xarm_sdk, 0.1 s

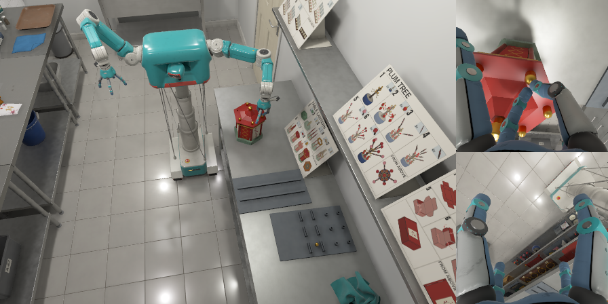R 293 -385 1284, 0 0 -100, 0 100 0, 126, tips 0 -73 123, 72 0 123, 0 72 123, -72 0 123. L 490 493 1095, 0 -1 -100, 60 80 0, 0, tips 0 5 123, 93 0 111, 0 -9 123, -94 0 111. Base. Camera 1721 70 2451, -58 10 -81, 16 99 0
right.set_servo_cartesian([292.8, -384.7, 1283.6, 180.0, -0.1, -180.0])
right.set_gripper_position(850)
right.move_thumb(0.0, -72.6, 123.2)
right.move_index(72.4, 0.0, 123.3)
right.move_middle(0.0, 72.4, 123.3)
right.move_ring(-72.4, 0.0, 123.3)
left.set_servo_cartesian([490.4, 493.2, 1094.8, -179.9, 0.3, 142.8])
left.set_gripper_position(3)
left.move_thumb(0.0, 5.2, 123.2)
left.move_index(92.9, 0.0, 111.5)
left.move_middle(0.0, -8.6, 123.2)
left.move_ring(-94.0, 0.0, 110.5)
base.move(0.0, 0.0, 0.0)

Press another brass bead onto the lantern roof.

right.set_servo_cartesian([293.0, -384.7, 1283.6, 180.0, 0.0, -180.0])
left.set_servo_cartesian([490.3, 492.5, 1090.9, -179.9, 0.3, 142.8])
left.set_gripper_position(0)
left.move_thumb(0.0, 3.2, 123.1)
left.move_index(96.2, 0.0, 108.2)
left.move_middle(0.0, -3.7, 123.2)
left.move_ring(-95.8, 0.0, 108.5)
base.move(-0.1, 0.0, 0.0)
